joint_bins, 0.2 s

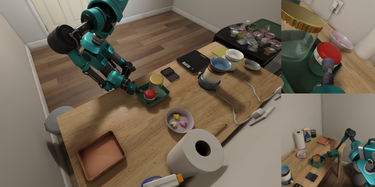R joints 83 106 -110 107 -78 -49 -56, 360 -491 811, 97 -21 -16, -4 -71 70, 40. Torso joints 335. Camera 394 -907 1357, -8 60 -80, 98 18 3

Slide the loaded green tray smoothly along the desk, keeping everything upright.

126 136 128 143 145 133 122 255 128
